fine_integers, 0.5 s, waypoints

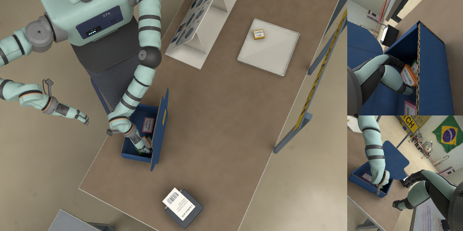R 428 -241 1114, 11 9 -99, 76 64 14, 50, tips 13 8 104, 17 70 105, 4 71 105. L 551 -78 810, -3 26 -97, -99 -11 0, 62, tips 13 -3 105, 17 -78 107, 4 -77 105. Base. Camera 988 -50 2422, -29 9 -95, 47 88 -6
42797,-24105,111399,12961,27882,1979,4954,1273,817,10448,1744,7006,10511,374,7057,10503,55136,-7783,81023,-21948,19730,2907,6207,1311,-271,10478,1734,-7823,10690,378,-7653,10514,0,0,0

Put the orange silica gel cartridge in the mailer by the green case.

42776,-24130,111397,12931,27879,1943,4994,1276,820,10447,1740,6988,10512,376,7038,10508,55140,-7680,87314,-22054,19665,2895,6556,1314,-18,10470,1736,-8010,10689,379,-7867,10503,22,-3,-14
